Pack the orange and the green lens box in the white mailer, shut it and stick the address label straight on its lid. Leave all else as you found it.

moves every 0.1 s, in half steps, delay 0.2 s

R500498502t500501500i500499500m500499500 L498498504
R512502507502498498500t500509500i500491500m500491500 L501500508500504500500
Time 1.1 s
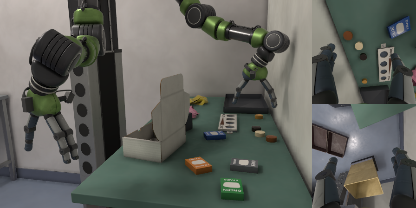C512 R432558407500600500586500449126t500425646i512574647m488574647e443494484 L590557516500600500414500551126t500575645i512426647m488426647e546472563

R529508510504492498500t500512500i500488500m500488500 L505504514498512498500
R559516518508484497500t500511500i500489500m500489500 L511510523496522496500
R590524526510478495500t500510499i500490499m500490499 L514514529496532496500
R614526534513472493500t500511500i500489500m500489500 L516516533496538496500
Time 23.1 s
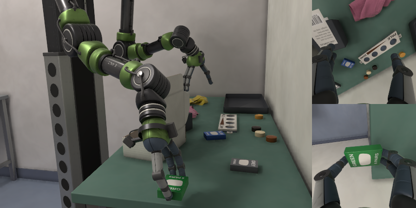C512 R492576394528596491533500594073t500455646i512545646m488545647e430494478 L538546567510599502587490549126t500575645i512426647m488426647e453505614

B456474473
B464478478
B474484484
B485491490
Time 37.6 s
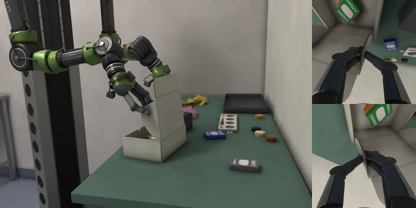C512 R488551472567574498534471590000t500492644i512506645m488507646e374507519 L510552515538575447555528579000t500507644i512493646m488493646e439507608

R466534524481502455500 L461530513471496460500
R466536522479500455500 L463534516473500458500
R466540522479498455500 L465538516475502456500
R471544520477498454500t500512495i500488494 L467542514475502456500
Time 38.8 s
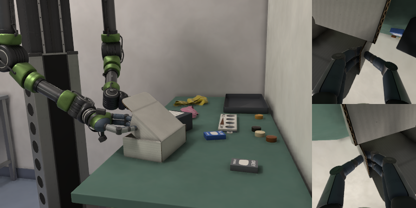C512 R476568478598512484518485597000t500492644i512505645m488508647e359507524 L498569521569512429570516570000t500507644i512493646m488492647e442506616

R508470495505500514500 L508468499509502511500
R508468495507502518500t500511495i500488494m500487493 L510464497511500517500
R508472497509500517500t500508497i500491496m500490495 L508470497509500517500t500491496i500510495m500511495
R506482500t500503499i500497499m500497499 L504480496507500513500t500497499i500503499m500504498
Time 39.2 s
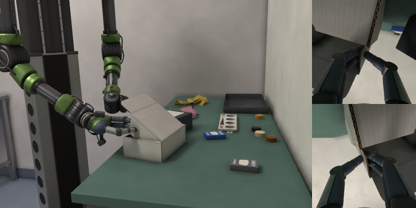C512 R476567477598515486516487598000t500492644i512505645m488508646e357507525 L499567521567515427572514569000t500507644i512493646m488492647e441505620

R504490502504498506500t500499500i500501500m500501500 Lt500501500i500499500m500499500
Rt500498500i500502500m500502500 Lt500502500i500497500m500498500
Rt500497500i500503500m500504500 Lt500503500i500496500m500497500
R498500502t500497500i500505500m500505500 Lt500503500i500495500m500496500
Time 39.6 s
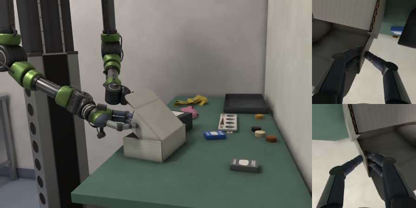C512 R477564477597522487517484597001t500489644i512506645m488509647e355506525 L500564521566522428570515569001t500509644i512492647m488491647e440505622

Rt500493500i500508501m500507500 Lt500507500i500492500m500493499
Rt500492501i500507501 Lt500508500
Rt500496501i500506501m500504500 Lt500507501m500496500
Lt500502501
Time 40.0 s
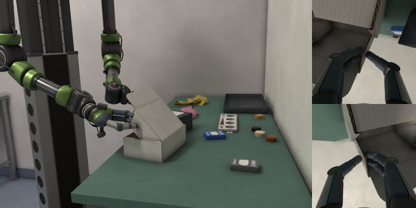C512 R477564477597522487516484597012t500484644i512512646m488514647e355506525 L500564520566522428571516569012t500515644i512486646m488486646e440505622

hold
Rt500501500
Lt500499500
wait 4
L500500502
hold
hold
L500498502
hold
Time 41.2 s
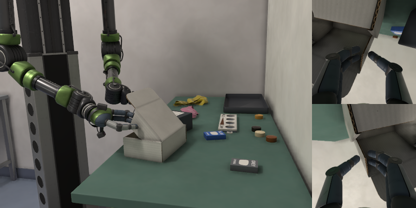C512 R477564477597522487516484597018t500482645i512517646m488517647e355506525 L500564521566522428571516569018t500518645i512483646m488483647e440505622

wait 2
R486496505 L487496509
R469492510 L475492518
R443484520 L453486537
R424478527502502498500 L441480550500498502500
R426474531508504495500 L450478555507492509500
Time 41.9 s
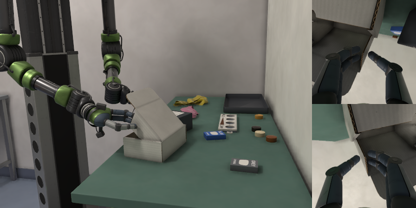C512 R475563478597522487517484597018t500482645i512517646m488517647e351506527 L498563522566522428570516569018t500518645i512483646m488483647e441504625

R442470530515508489500 L473480550513488517500
R464470526521512485500 L499482540518484523500
R483472521527514484500 L518484531522484530500t500501500i500499500m500499500
R497478520533516482500 L528480524522484536500
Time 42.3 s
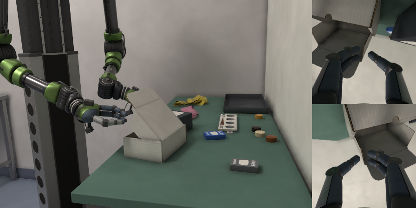C512 R464559482597520485519479596018t500482645i512517646m488517647e340503529 L491560530567529432567516573018t500518645i512483646m488483647e443502632

R505484520537516484500 L533474518521488540500t500504500i500496500m500496500
R511488523539516485500 L537464514517492541500
R512490525541516487500 L539456511513498541500t500504500i500496500m500496500
R512490527541516489500 L540450507509502539500t500503500i500496500m500496500
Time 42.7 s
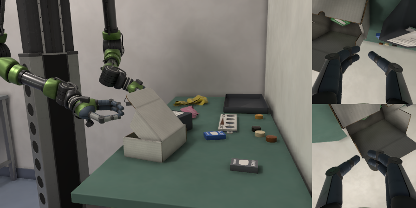C512 R463556485597514480524460588018t500482645i512517646m488517647e337502527 L495558534565550442557519580022t500521645i512481646m488481647e437501634

R512490529541516491500 L540448499505508538500t500504500i500496500m500496500
R512488531541516493500 L543450487504514536500t500505500i500495500m500495500
R510484533542516495500 L546456475500520534500
R508480535542516495500 L549464461498526532500t500505500i500494500m500494500
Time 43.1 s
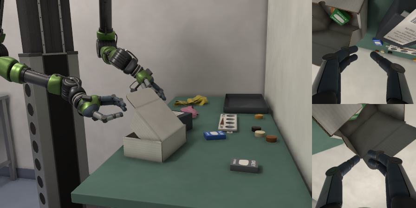C512 R465554489596513474528440575018t500482645i512517646m488517647e338503524 L502551535551566445552527581031t500525645i512476646m488476647e429502630

R507478539542516497500 L549476449496528530500i500496500m500496500
R507472541542516497500 L552488437496532530500t500506500i500494500m500494500
R507466543542514499500 L555498427494534530500t500504500i500497500m500496500
R509464545542514499500 L555502423492534528500t500506500i500494500m500494500
